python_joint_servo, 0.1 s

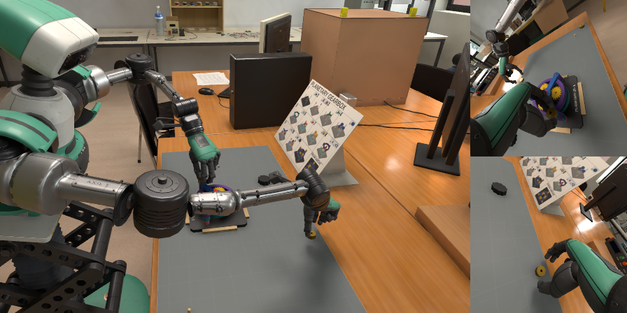R joints 95 22 -87 40 106 -51 -36, 738 -149 782, 0 0 -100, 71 71 0, 48, tips 15 16 124, 24 78 126, 6 78 125, -10 40 66, -22 39 60. L joints 108 56 -102 123 83 -45 8, 455 58 829, 0 1 -100, -47 88 0, 17, tips 14 -29 124, 24 -61 126, 6 -61 125, -10 -43 56, -22 -42 51. Torso joints 157. Base. Camera 401 -784 1377, 16 86 -49, 98 -17 2
right.servo_j([1.652, 0.388, -1.527, 0.694, 1.855, -0.893, -0.629])
right.gripper.move(0.048)
right.move_thumb(0.015, 0.016, 0.124)
right.move_index(0.024, 0.078, 0.126)
right.move_middle(0.006, 0.078, 0.125)
right.move_ring(-0.010, 0.040, 0.066)
right.move_little(-0.022, 0.039, 0.060)
left.servo_j([1.890, 0.969, -1.778, 2.151, 1.442, -0.788, 0.133])
left.gripper.move(0.017)
left.move_thumb(0.014, -0.029, 0.124)
left.move_index(0.024, -0.061, 0.126)
left.move_middle(0.006, -0.061, 0.125)
left.move_ring(-0.010, -0.043, 0.056)
left.move_little(-0.022, -0.042, 0.051)
torso.move(0.157)
base.move(0.000, 0.000, 0.000)

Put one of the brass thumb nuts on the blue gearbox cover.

right.servo_j([1.654, 0.389, -1.527, 0.697, 1.854, -0.894, -0.627])
right.gripper.move(0.047)
right.move_middle(0.006, 0.079, 0.125)
right.move_ring(-0.010, 0.040, 0.067)
right.move_little(-0.021, 0.039, 0.060)
left.servo_j([1.855, 0.925, -1.733, 2.004, 1.838, -0.851, -0.503])
left.gripper.move(0.002)
left.move_thumb(0.016, -0.043, 0.120)
left.move_index(0.023, -0.053, 0.123)
left.move_middle(0.006, -0.055, 0.123)
left.move_ring(-0.011, -0.043, 0.056)
